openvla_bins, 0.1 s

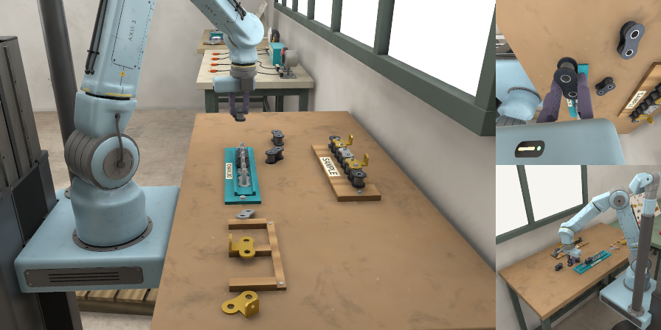R -12 -147 1135, 0 91 40, 97 -9 21, 24. Camera 422, 0 -92 -40

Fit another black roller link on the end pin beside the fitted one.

130 135 113 128 137 131 54
